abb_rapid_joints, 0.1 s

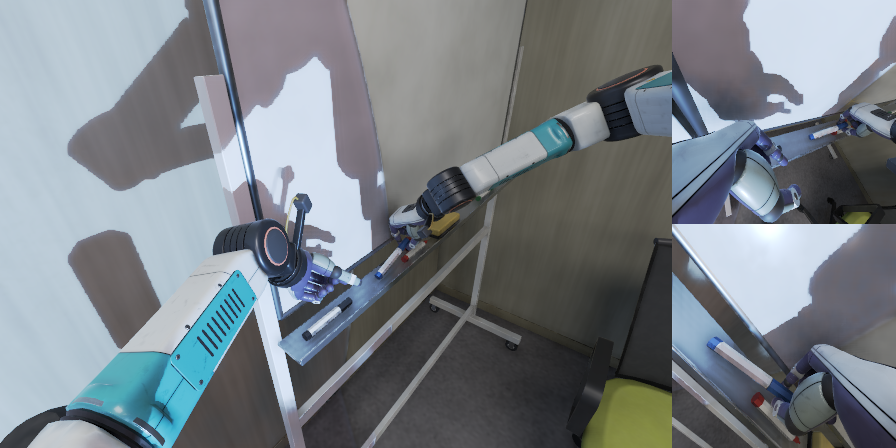R joints 75 67 -104 111 25 -57 68, 503 -338 997, 5 -26 -96, 100 0 6, 0, tips 16 40 120, 16 63 122, 7 34 80, -8 30 73, -17 31 65. L joints 57 33 -70 100 78 -55 72, 458 -70 1071, -49 -68 -54, -84 20 50, 13, tips 15 -25 122, 15 -70 123, 7 -36 87, -8 -31 78, -18 -32 70. Torso joints 570. Camera 149 247 1419, 64 -62 -47, -72 -69 -7
T_ROB_R: MoveAbsJ [74.5,66.6,-103.8,111.3,24.9,-57.5,67.8], vmax, fine, tool0;
T_ROB_R: g_MoveTo 0.0;
T_ROB_R: Set_thumb [16.1,39.7,120.1];
T_ROB_R: Set_index [16.3,62.8,121.7];
T_ROB_R: Set_middle [6.7,34.3,80.3];
T_ROB_R: Set_ring [-8.3,30.1,72.7];
T_ROB_R: Set_little [-17.2,31.2,64.6];
T_ROB_L: MoveAbsJ [56.6,32.6,-69.8,99.6,78.3,-54.8,72.5], vmax, fine, tool0;
T_ROB_L: g_MoveTo 12.8;
T_ROB_L: Set_thumb [14.8,-25.4,121.9];
T_ROB_L: Set_index [14.8,-70.4,123.1];
T_ROB_L: Set_middle [6.6,-36.0,86.5];
T_ROB_L: Set_ring [-8.5,-31.2,78.5];
T_ROB_L: Set_little [-18.0,-32.4,70.1];
Set_torso [569.6];

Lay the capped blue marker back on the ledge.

T_ROB_R: MoveAbsJ [74.4,66.7,-103.3,111.3,26.0,-56.1,67.9], vmax, fine, tool0;
T_ROB_R: g_MoveTo 0.5;
T_ROB_R: Set_thumb [17.2,51.1,114.9];
T_ROB_R: Set_index [18.0,50.2,118.7];
T_ROB_R: Set_middle [6.8,33.1,76.2];
T_ROB_R: Set_ring [-8.5,29.2,69.5];
T_ROB_R: Set_little [-15.8,30.9,61.0];
T_ROB_L: g_MoveTo 12.5;
T_ROB_L: Set_thumb [14.8,-25.6,122.2];
T_ROB_L: Set_index [14.6,-71.1,123.1];
T_ROB_L: Set_middle [6.6,-36.1,86.7];
T_ROB_L: Set_ring [-8.5,-31.1,78.0];
T_ROB_L: Set_little [-17.7,-32.7,70.7];
